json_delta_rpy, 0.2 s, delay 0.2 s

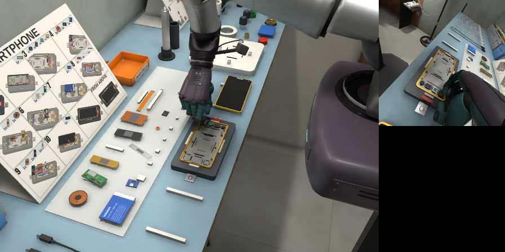R 406 -182 22, -12 -5 -99, 1 100 -6, 7, tips 18 32 107, 18 63 108, 6 44 73, -10 41 63, -22 39 57. Camera 189 556 674, 25 -71 -66, -94 -34 1

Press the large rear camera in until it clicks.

{"arm": {"position": {"x": 0.1, "y": 0.0, "z": -0.4}, "ring": {"ring_x": 0.0, "ring_y": -1.0, "ring_z": 0.2}}}
